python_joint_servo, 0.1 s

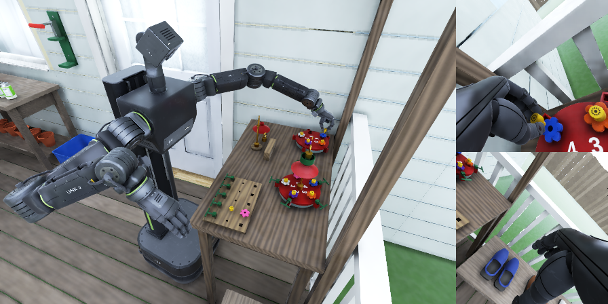R joints 143 98 -115 125 88 -81 19, 402 -379 248, 0 0 -100, 99 17 0, 81, tips 13 -10 103, 18 89 104, 3 90 105, -11 90 102, -24 88 86. L joints 100 56 -121 57 81 -39 41, 650 530 96, 7 4 -100, -88 -46 -8, 10, tips 13 -29 104, 20 -51 105, 5 -51 105, -8 -35 47, -19 -35 43. Torso joints 676. Base. Camera 711 -630 774, -38 68 -62, 88 48 0
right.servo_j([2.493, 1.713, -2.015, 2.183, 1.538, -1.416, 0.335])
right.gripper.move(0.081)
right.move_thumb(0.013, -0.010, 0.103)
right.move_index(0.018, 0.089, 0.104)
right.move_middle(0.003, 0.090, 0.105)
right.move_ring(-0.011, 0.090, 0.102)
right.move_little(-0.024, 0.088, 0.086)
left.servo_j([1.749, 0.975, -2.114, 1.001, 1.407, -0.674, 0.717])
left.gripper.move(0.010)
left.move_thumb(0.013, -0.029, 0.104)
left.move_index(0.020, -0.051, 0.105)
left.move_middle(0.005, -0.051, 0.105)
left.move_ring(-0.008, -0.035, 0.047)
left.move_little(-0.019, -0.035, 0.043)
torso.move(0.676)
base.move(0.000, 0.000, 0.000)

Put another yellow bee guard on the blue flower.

left.servo_j([1.760, 1.026, -2.157, 1.124, 1.189, -0.592, 0.947])
left.gripper.move(0.000)
left.move_thumb(0.014, -0.035, 0.102)
left.move_index(0.019, -0.047, 0.104)
left.move_middle(0.005, -0.049, 0.103)
left.move_ring(-0.009, -0.035, 0.047)
left.move_little(-0.018, -0.035, 0.043)
